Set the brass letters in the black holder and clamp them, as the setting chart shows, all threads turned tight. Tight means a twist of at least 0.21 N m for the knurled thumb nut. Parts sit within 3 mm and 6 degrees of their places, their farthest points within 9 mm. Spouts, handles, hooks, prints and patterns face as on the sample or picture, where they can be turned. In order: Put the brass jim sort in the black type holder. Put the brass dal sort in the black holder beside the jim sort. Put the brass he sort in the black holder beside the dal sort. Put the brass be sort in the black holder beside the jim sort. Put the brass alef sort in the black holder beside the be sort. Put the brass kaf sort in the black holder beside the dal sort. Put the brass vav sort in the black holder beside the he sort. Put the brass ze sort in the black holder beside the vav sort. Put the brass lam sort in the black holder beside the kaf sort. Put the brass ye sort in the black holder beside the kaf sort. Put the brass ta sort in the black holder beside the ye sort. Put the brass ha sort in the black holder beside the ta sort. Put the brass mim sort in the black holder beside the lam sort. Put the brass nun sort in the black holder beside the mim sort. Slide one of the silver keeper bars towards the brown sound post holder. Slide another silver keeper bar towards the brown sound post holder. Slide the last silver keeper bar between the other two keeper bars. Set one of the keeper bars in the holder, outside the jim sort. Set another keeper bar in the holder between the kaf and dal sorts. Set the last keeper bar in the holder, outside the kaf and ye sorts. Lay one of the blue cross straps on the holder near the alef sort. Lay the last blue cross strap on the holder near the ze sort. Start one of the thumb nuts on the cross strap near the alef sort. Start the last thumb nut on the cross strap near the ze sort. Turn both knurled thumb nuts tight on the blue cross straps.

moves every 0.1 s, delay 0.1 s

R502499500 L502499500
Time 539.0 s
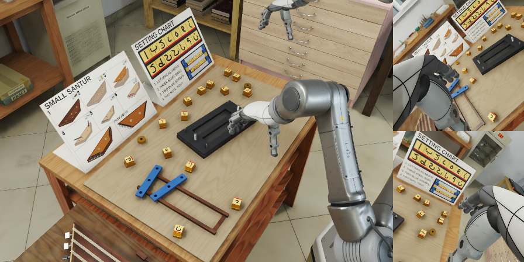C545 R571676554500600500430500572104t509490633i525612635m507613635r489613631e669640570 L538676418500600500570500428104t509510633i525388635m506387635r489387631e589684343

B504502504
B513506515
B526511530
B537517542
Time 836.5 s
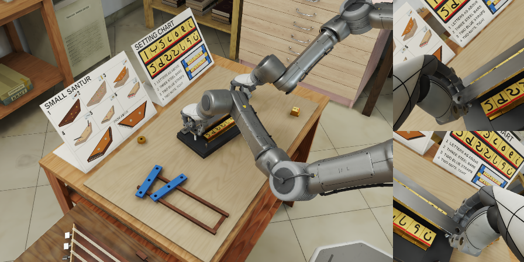C545 R541737528500600500432500573022t516533633i525571635m506570635r489546560e637652539 L499737489500600500569500427022t516467633i526429635m507429634r489453560e564694396

Rt496535484 Lt501463483
R500500500t496535485 L500500499t501463483
R500503500t496535485 L500502499t501463483
R501504500t496535485 L500504499t501463483
R501503499t495535484 L500504499t501463483
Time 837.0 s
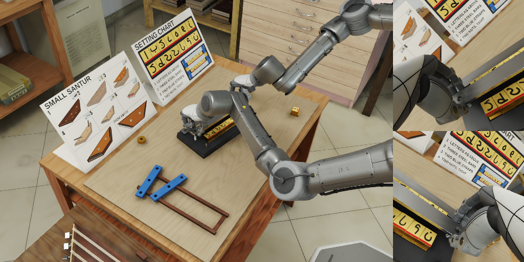C545 R541739528501600500432500573022t516533633i525571635m506570635r489546560e636653538 L498739489500600500569500427022t516467633i526429635m507429634r489453560e564694397

R501503499t495535484 L501503499t501463483
R502503499t495535485 L501502499500500501500t501463483
R502503499t495535485 L501503498t501463483
R501503499501500501500t495535485 L501503498t501463483
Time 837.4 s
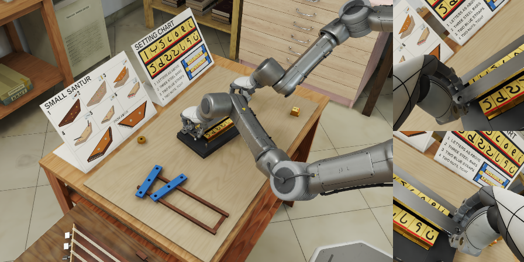C545 R541741528500600500432500573022t516533633i525571635m506570635r489546560e636654537 L498741489500600500568500427022t516467633i526429635m507429634r489453560e565695397

R501504500t495535484i498481493 L501504499t501463483
R502504500t495535484 L501504499t501463483
R502503499500500500500t495535485 L501503499t501463483
R502503499t495535485 L501503499t501463483
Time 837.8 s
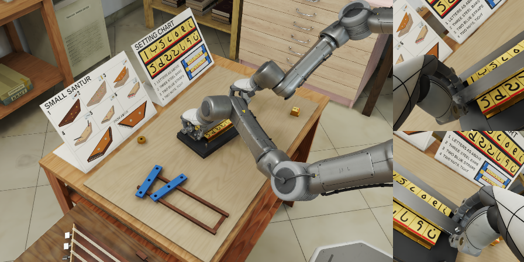C545 R541743528500600500432500573022t516533633i526570635m506570635r489546560e636656537 L498743489500600500568500427022t516467633i526429635m507429634r489453560e565695397

R501503500t495535485 L501503499t501463483
R501504500t495535485 L501503499t501463483
R502504499t495535485e496502496 L501503499t501463483
R502502499t495535485 L502502499t501463483i497520493
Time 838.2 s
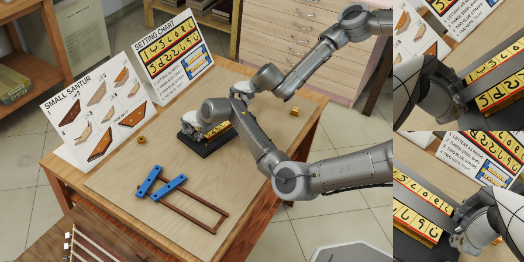C545 R541746528500600500432500573022t516533633i526570635m506570635r489546560e636658536 L498746489500600500568500427022t516467633i526429635m507429634r489453560e566696398

Rt495535485 L501500499t501463483
Rt495535485 L501499499t501463483
Rt495535485 Lt501463483
Rt495535485 Lt501463483m500517493
R501500499t496522493i498489497m500488495 L501500499t500477491i498512496m500511496
Rt499504499i500498499m500498499 Lt500496499i500502499m500502499
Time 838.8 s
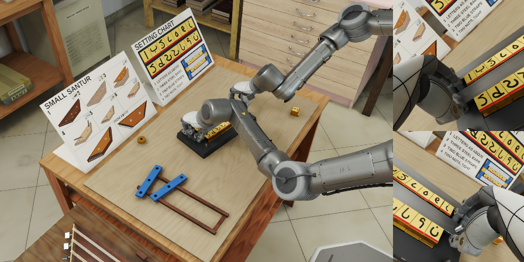C545 R541746528500600501432499573022t516532633i526570635m506570635r489546560e636658536 L498746489500600500568500427022t516467633i525429635m508429634r489453560e566696398

Rt500499500i500501500m500501500 L501499499t500501500i500499500m499500500
R501499500 Lm499499500
R501498500t500499500i500501500m499500500 L501497499t500501500i500499500
R501496499m500501500 L501495499m500499500
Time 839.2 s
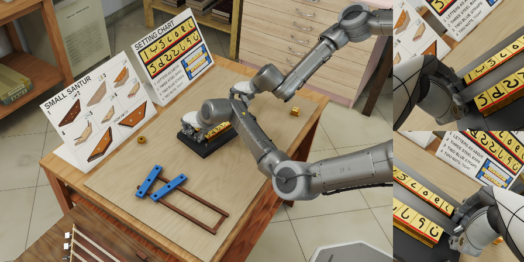C545 R541746528500600500432500573026t515530633i527572635m506572635r489546560e636657536 L498746489500600500569500427026t515469634i525427635m507427635r489453560e566695398

R501491499t500498500i500503500m500503500 L501491499500501500500t500502500i500498500m500498500
R501484499i500502500 L501485499
R502481499t499497500m500501500r500498504 L501480499t499504500i500499500r500502504
R502479499i499500500r500497507 L502479499r500503507
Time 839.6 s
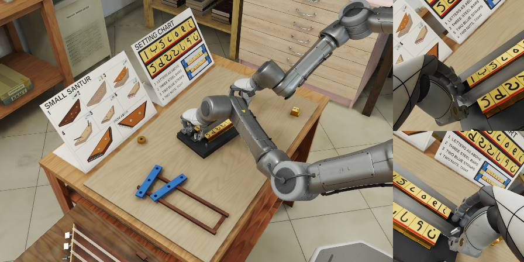C545 R541741528500600501432499573030t515528633i527574635m506575635r489546561e636654538 L498741489500600500568500427030t515471634i526425635m507425635r489454561e564695397

R504481496t499495500i499503500m500503500r500497507 L505481496t499505500i500497500m500497500r500503507
R510486493t499494500i499505500m500505500r500499506e503489506 L511486491500499500500t499505500i500495500m500496500r500501506
R517492487500499500500r500500504 L519492485500498500500m500496500r500500504
R525496481500498500500r500501503 L528496479501498500500
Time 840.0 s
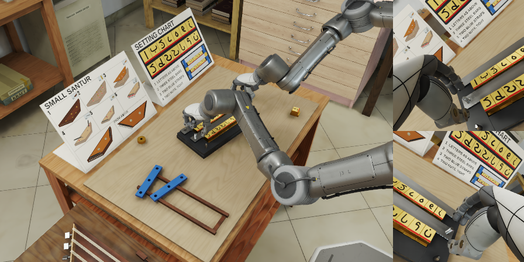C545 R545735525499600501431499573040t514522633i525579635m506579635r489543569e639650541 L503735486499600500569501428039t514477634i526421635m507421635r489457570e566698392

R532498477500497500500 L535498474501498501500e516521472
R535499475501497500500r500500501 L540500470500497501500r500500501
R536500474501497500500e514504507 L541500469500497500500
R536501473500497500500e513504506 L541500469500497499500
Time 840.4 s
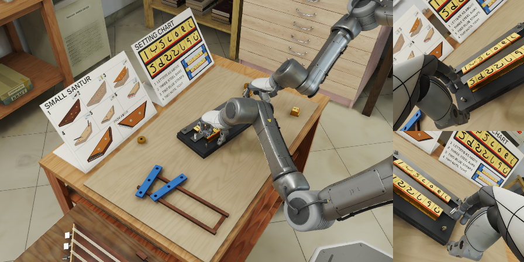C545 R559734515498600502428497570042t514521633i525579635m506579635r489543571e646652545 L519734473498600502572503431041t514478634i526421635m507420635r489456571e575708379

R536501473500497500500e512505505 L541501469500497500500
R536500474500497500500e512507504 L541501469500497500500
R537500473500497500500e511508503 L541500469500498500500
R537500473501496500500e510509502 L541500470500498500500
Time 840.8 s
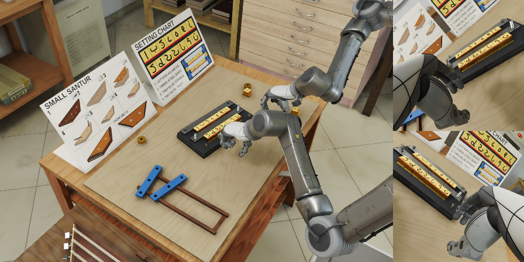C545 R576734502497600502425496566042t514521633i525579635m506579635r489543571e652655547 L538734458497600503575505434041t514478634i526421635m507420635r489456571e588716366

R536501473501497500500e509510501 L541501470500497500500
R535503473500497500500e508512499 L541503469500497500500
R535506473500497500500e507515497 L542506469500497500500
R536511473501497500500e507520495 L542511469500497500500
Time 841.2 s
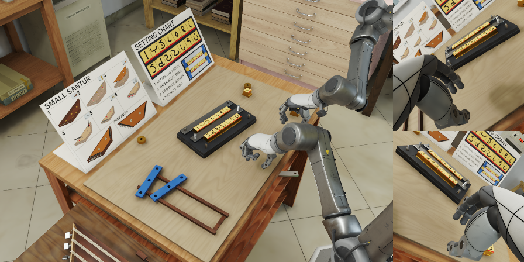C545 R589736492496600503422495563042t514521633i525579635m506579635r489543571e656660547 L553735447496600504578506437041t514478634i526421635m507420635r489456571e603720353

R536514473501497500500e507523493 L541515470500497500500
R536516473500497500500e508525491 L541517470500497500500
R533515475500497501500e508524491 L539515471500497500500
R529511478500497500500e506520491 L534511475500498500500
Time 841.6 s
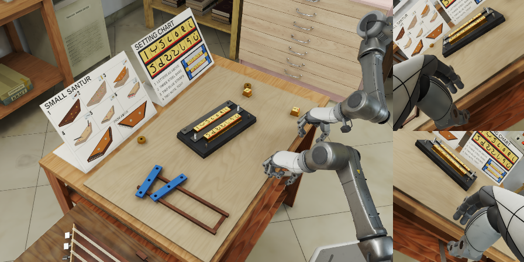C545 R606743480494600504419493558042t514521633i525579635m506579635r489543571e659671543 L572742433495600504581507441041t514478634i526421635m507420635r489456571e622721339

R523506482500498500500e504515493 L526507481500498500500
R514502489 L516503488
R507501495 L509501494
R503500498
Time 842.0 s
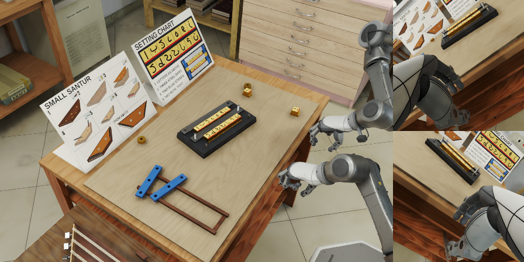C545 R611744476494600503419493558042t514521633i525579635m506579635r489543571e661676541 L578744428495600504582507443041t514478634i526421635m507420635r489456571e631719333

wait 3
L501499499
hold
R500500500
hold
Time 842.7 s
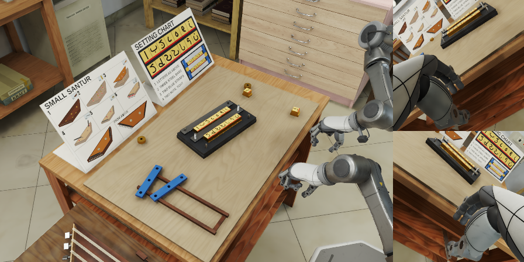C545 R611744476495600503418494558042t514521633i525579635m506579635r489543571e661676541 L579744428495600504582506443041t514478634i526421635m507420635r489456571e631719333

hold
R501500499
hold
R501500499 L500500499
R501503499e499502500 L500504499e498504500
R500509499e499508500 L501509499e498510500
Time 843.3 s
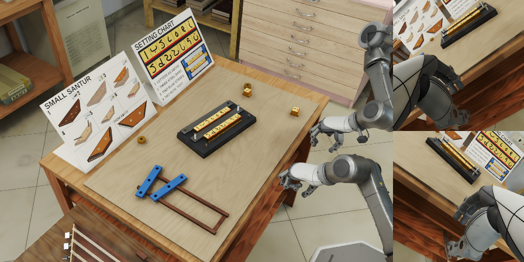C545 R611744476495600503419494558042t514521633i525579635m506579635r489543571e660676540 L578744428495600504582506442041t514478634i526421635m507420635r489456571e631719332

R500515500e499515500 L501514500e499516501
R501520500e500519500 L500519500e500520501
R501524500e501522500 L500524499e500521500
R501525499500499500500e501523499 L501525499e501521499
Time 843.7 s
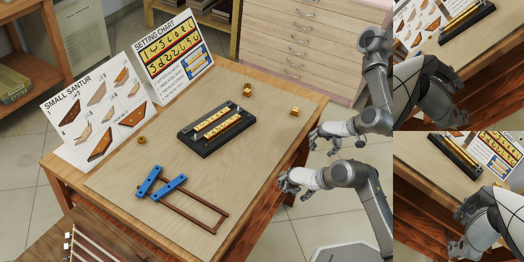C545 R611752476495600504419494558042t514521633i525579635m506579635r489543571e661684540 L578752428495600504582506442041t514478634i526421635m507420635r489456571e631727332

R501523499e501523499 L501524499e500521500
R501521499e500522500 L501522500e499522500
R500520499e499521500 L501520500e499522501
R500520499e500521500 L501520499e500521501
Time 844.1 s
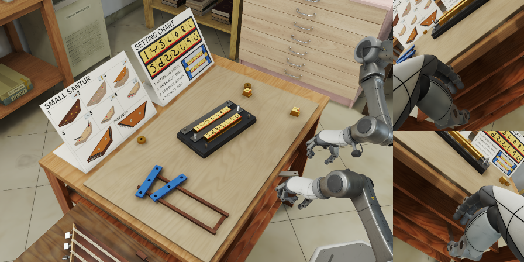C545 R611763476495600504418494557042t514521633i525579635m506579635r489543571e661694540 L578762428495600504582506443041t514478634i526421635m507420635r489456571e631736332

R500520500e500521500 L501520499e500521500
R501521500e500521500 L500521499e499521501
R501519500e499521500 L500519500e499521501
R501519499e499520500 L501519500e499521501
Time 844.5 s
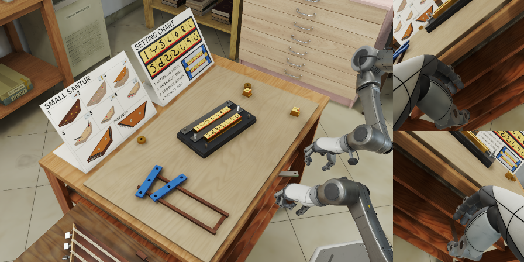C545 R611772476495600503418494557042t514521633i525579635m506579635r489543571e661703540 L578772428495600504582506442041t514478634i526421635m507420635r489456571e631745332

R501519499e499520500 L501519499e499521501
R501520499e500521500 L501520499e499521500
R500520500e500521500 L500520500e499521501
R500521500e500521500 L500521500e499521501
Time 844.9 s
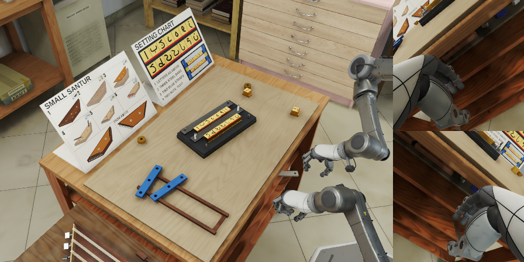C545 R611781475495600503418494557042t514521633i525579635m506579635r489543571e661712540 L579780428495600504582506443041t514478634i526421635m507420635r489456571e631755332

R501521500e500521500 L501521499e500521501
R501519499e499521500 L501519499e499521501
R500515499e498519501 L501515500e498522502
R500510499e498514501 L500510500e497518502
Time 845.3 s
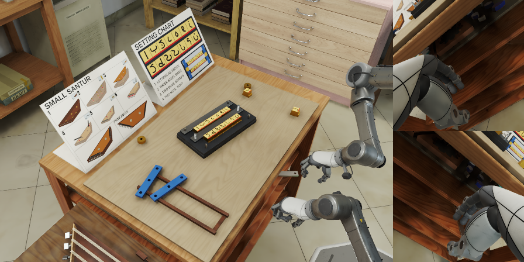C545 R611790476495600503418494557042t514521633i525579635m506579635r489543571e661721540 L579789428495600504582506443041t514478634i526421635m507420635r489456571e631764332

R501504500 Le498509502
L500501499
hold
hold
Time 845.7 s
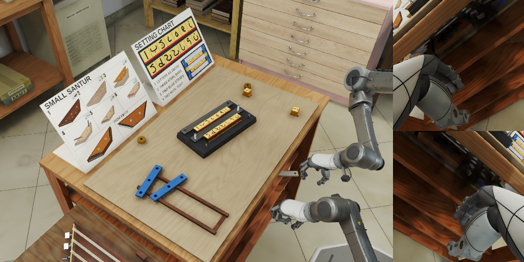C545 R611791476495600503418494557042t514521633i525579635m506579635r489543571e660723541 L578791428495600504582507442041t514478634i526421635m507420635r489456571e631766332

hold
R501502501500501500500t500502500i500498500m501498500 L502502501t499503500i500497500m500497500
R502506504500503500500t500504500i500499500m500499500 L503504504500500501500
R504512511500507500500t501515498i500493499m500493498r500500498 L505509510501501501500
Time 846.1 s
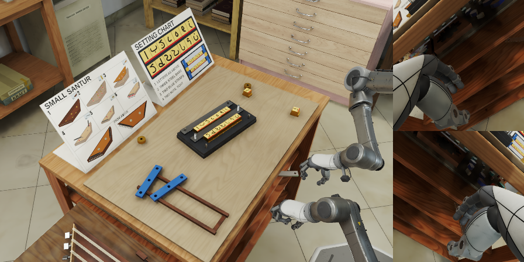C545 R612793476495600503419494559039t514523633i525578635m507578635r489543571e661723541 L579792429494600504582507443045t514480634i526418635m507418635r489456571e631766333

R507517517500510500500t500501500i500499500m500499500r500500501 L507514516501503501500
R508523522500513500500t500506499i500496499m500496499r500500499e516507501 L509520521502504501500
R509527525500515499500t499493502i500503501m500503502r500500501e516508500 L511524524502504501500
R509529526500515499500t499495501m500502501e518509500 L512526525502504500500
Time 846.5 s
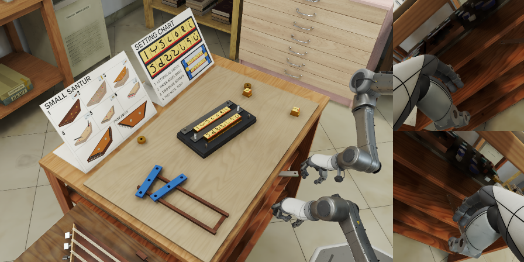C545 R615802486496600504431495573030t515529633i525575635m507575634r489543571e668727541 L582801438493600506579509439047t514481634i526418635m507417635r489456571e633767337

R510529527500516500500m500503501e519509500 L512526526503504500500
R510529527500516500500e518509499 L512526526503504501500
R510529527499516500500e516509498 L512525526503504501500e498504514
R510529527500516500500e515509497 L512526526503504500500e485503512
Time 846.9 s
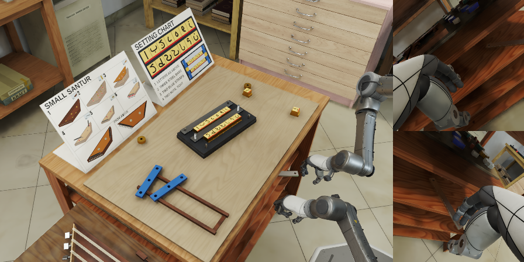C545 R619817499498600503453496588038t514523634i525578636m507578635r489543571e676731540 L588813451493599510574512434047t514481634i526418635m507417635r489456571e633769344

R509528527500516499500e513509496 L511526526503504500500e482503514
R506528529500516499500e510508495 L509526527503505501500e484503517
R504530531499517500500e507508495 L508526529503505501500e479503519
R500530533499517500500e503508494 L504527531503505501500e480502523
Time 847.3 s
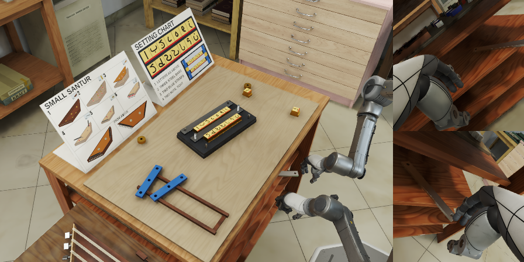C545 R622829511500600502473498596038t514523634i525578636m507578635r489543571e681734539 L592824462492599513570515430047t513481634i526418635m507417635r489456571e625771351

R495528534499517500500e499508493 L499528532504505501500e486502528
R491523531499515500500e494507493 L495525531504504500500
R488518526500511500500e491506493 L492521528503504501500
R487511519500507500500e490504495 L491514521503503501500
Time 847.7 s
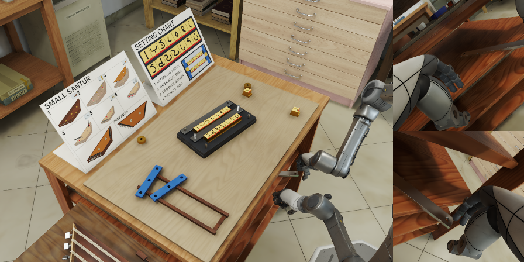C545 R618841525501600501496499600038t514523634i525578636m507578635r489543571e679737536 L590836477492598518564519426047t513481634i526418635m507417635r489456571e620771363

R488505512500504500500e490502496 L491508514502502501500
R492501506500502500500 L493504508
R495499503 L496501503501501500500
R498499501
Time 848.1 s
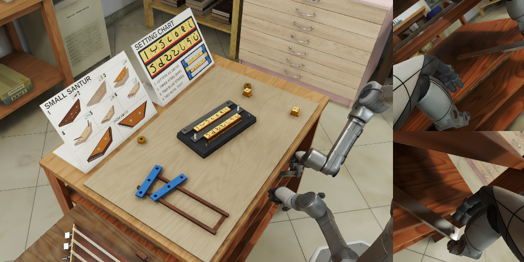C545 R614842528501600500499500600038t514523634i525578636m507578635r489543571e676738535 L587838480492598520563521425047t513481634i526418635m507417635r489456571e618771368

L499499499
hold
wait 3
L500500500
L499500500
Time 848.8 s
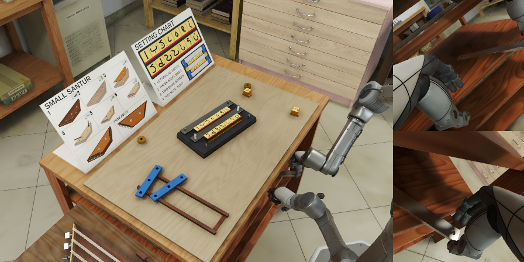C545 R614842528501600500499500600038t514523634i525578636m507578635r489543571e676738535 L587838480492598520563521425047t513481634i526418635m507417635r489456571e618771368

hold
hold
hold
R500501500500501500500
R501503500
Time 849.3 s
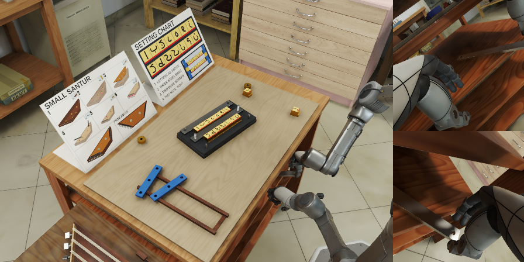C545 R614842528501600500500500600038t514523634i525578636m507578635r489543571e676738534 L587838480492598520563521425047t513481634i526418635m507417635r489456571e618771368

R501505500500501501500
R501507500t500502500i500498500m500498500
R500507500t500506499i500497499m500498499
R500506499t500502500i500498500m500499500
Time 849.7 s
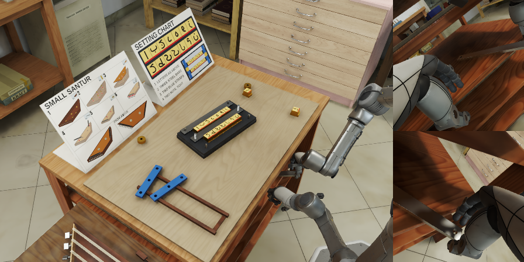C545 R614845529500600500500500600035t514525634i525576635m507576635r489543571e676740533 L587838480492598520563521425047t513481634i526418635m507417635r489456571e618771368

R501504499t500501500m500499500
Rt501511498i500494499m500494499r500500498
R500500500t500500501i500499500m500499500r500500501
Rt500502500i500498500m500498500r500500501
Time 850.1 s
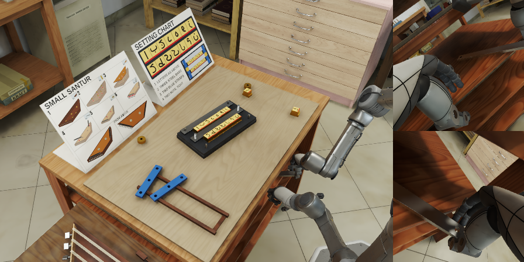C545 R615846529500600500501500600026t515531633i525573635m507573635r489543570e676741532 L587838480492598520563521425047t513481634i526418635m507417635r489456571e618771368

Rt501516495i499492498m500493497r500500499
Rt504533487i498482495m499484494r500500497
Rt504538483i498480493m499481492r500500497
R500498499t504536484r500500497
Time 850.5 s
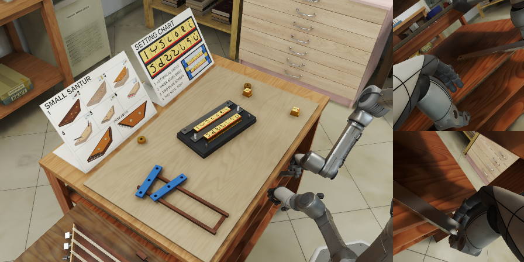C545 R615847529500600500500500600022t516533633i526571635m506571634r489543569e676741532 L587838480492598520563521425047t513481634i526418635m507417635r489456571e618771368

Rt504536484i497480493r500500497
Rt504536484r500500497
Rt504536483r500500497
Rt504537483r500501497
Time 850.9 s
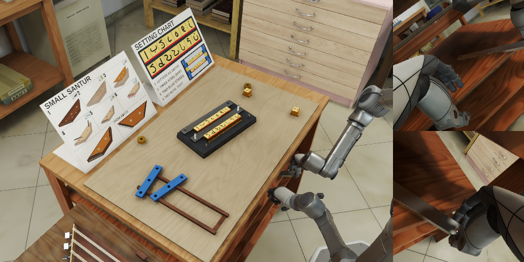C545 R615847529500600500500500600022t516533633i525570635m506571634r489543565e676741532 L587838480492598520563521425047t513481634i526418635m507417635r489456571e618771368

Rt504537483r500501497
Rt504536483r500501497
Rt504536483r500501498
R499497499t503536483
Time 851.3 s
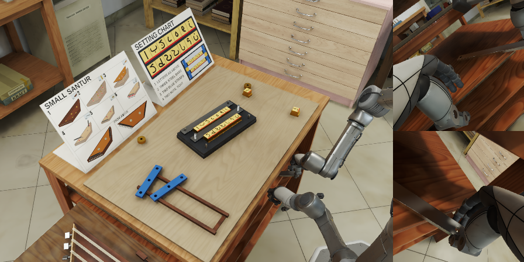C545 R615847529500600500500500600022t516533633i525571635m506571634r489545561e676741532 L587838480492598520563521425047t513481634i526418635m507417635r489456571e618771368

Rt503536484r500502499
Rt503536484
Rt503536484
Rt503536484
R501498500t503536484
R501497500500499499500t503536484
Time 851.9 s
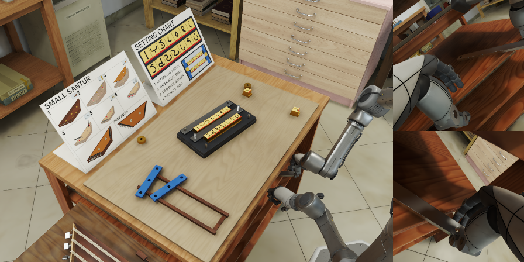C545 R614846529500600500500500600022t516533633i525571635m506571634r489547560e676740532 L587838480492598520563521425047t513481634i526418635m507417635r489456571e618771368

R502496499501498498500t503536484
R503494499501497498500t503536484
R504493499502496497500t503536484
R504492499502495497500t503536484e497494505
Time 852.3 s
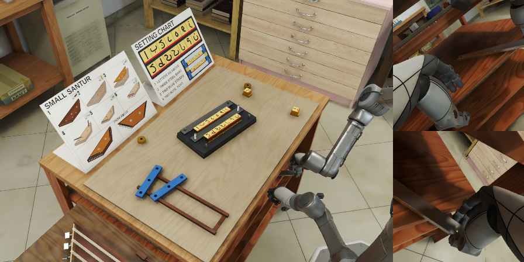C545 R616844529504600502495498600022t516533633i525571635m506571634r489547560e676739533 L587838480492598520563521425047t513481634i526418635m507417635r489456571e618771368

R504492498502494497500t502536484e497493506
R505491498503492497500t502536484
R505491498503491498500t502536484m500483493
R505493498503491498500t502536484
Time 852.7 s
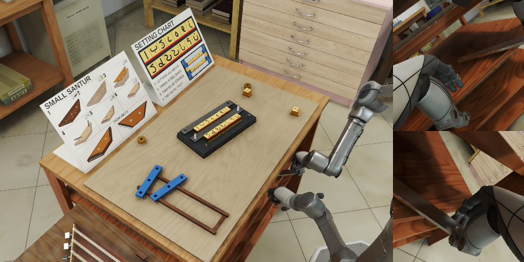C545 R618841528507600506484495599022t516533633i525571635m507571634r489547560e676737536 L587838481492598520563521425047t513481634i526418635m507417635r489456571e618771368

R505496498503491499500t502536484 L499499500
R505497497503490500500t502536484 L498500500
R505498497503490501500t502536484 L497501500
R504498497503490501500t502536484 L496501501501501500500
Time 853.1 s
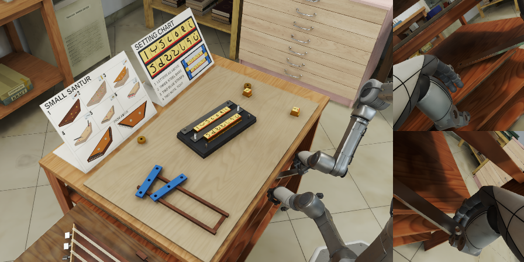C545 R620841528506599511472491595022t516533633i525571635m507571634r489547560e678736537 L586838481492598520563521425047t513481634i526418635m507417635r489456571e617771368

R504498497503489501500t502536484e500497502 L495501501
R503498497503489501500t502536484e500496503 L494502501
R502499497503490501500t502536484 L494502501500501499500
R502499496503490502500t502536484 L493502502
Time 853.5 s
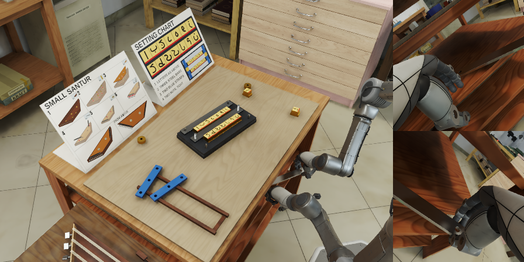C545 R621841527502599516457486589022t516533633i525571635m507571634r489547560e679735538 L583839482493598521562521424047t513481634i526418635m507417635r489456571e615771369

R501498496503491502500t502536484 L493501502
R501498496502491501500t501536484 L493502501501501500500
R500498496502492501500t501536484 L494502501
R499498497502493501500t501536484 L494502501
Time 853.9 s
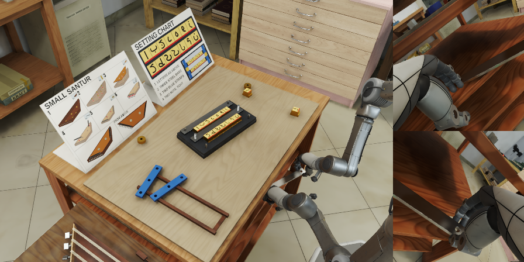C545 R621840526498598520447482583022t516533633i525571635m507571634r489547560e680734538 L580841483493597522561521424047t513481634i526418635m507417635r489456571e613770371

R500498497501494501500t501536484e497498501 L495501502500501499500
R500498497501495501500t501536484 L495501501
R499498498501495501500t501536484 L496500500
Rt501536484 L498500500
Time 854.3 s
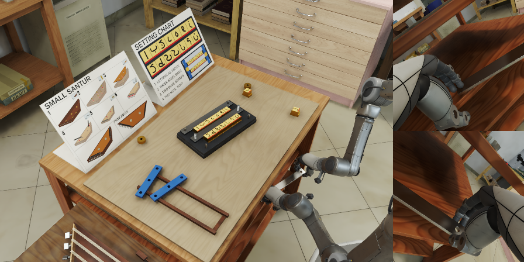C545 R620841525495598521441480578022t516533633i525571635m507571634r489547560e680734539 L578841484494598521561520423047t513481634i526418635m507417635r489456571e611770372

R500498499t501536484 L499500500
R500498498500499500500t501536484
Rt501536484
Rt501536484
